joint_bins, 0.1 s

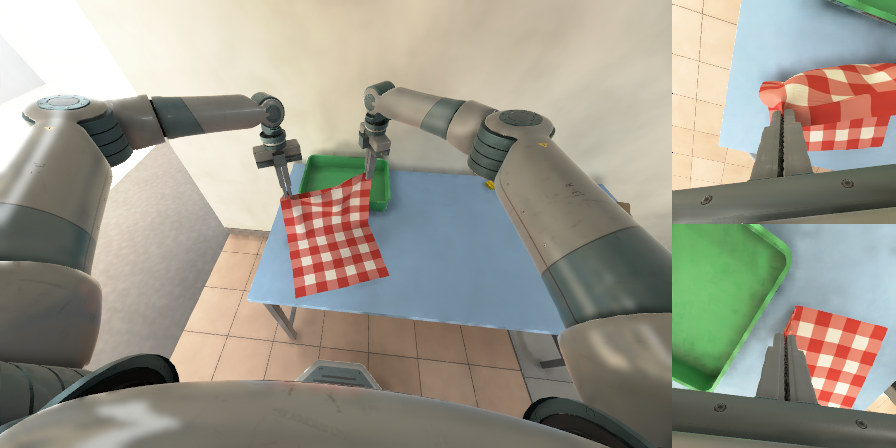R joints 87 7 -97 50 93 -83 109, 770 -53 251, 0 0 -100, -91 -41 0, 2. L joints 91 35 -102 85 100 -81 72, 652 215 252, -13 -6 -99, 41 -91 0, 2. Torso joints 861. Base. Head 5 52. Camera 133 8 779, 61 5 -79, 9 -100 0

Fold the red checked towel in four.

127 126 128 123 128 128 126 0 127 127 128 126 128 128 126 0 128 128 128 128 128 128
